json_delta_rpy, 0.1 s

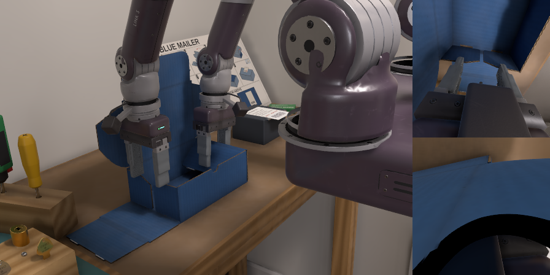R 454 -69 902, 0 9 -100, -5 -99 -9, 56. L 458 132 937, 0 0 -100, -100 4 0, 64. Base. Camera -138 663 1300, 60 -72 -35, -78 -63 -5

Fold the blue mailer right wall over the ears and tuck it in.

{"right": {"position": {"x": -0.2, "y": -0.7, "z": -10.8}, "rotation": {"roll": -1.7, "pitch": 0.2, "yaw": 0.0}, "grip": 0.54}, "left": {"grip": 0.69}}
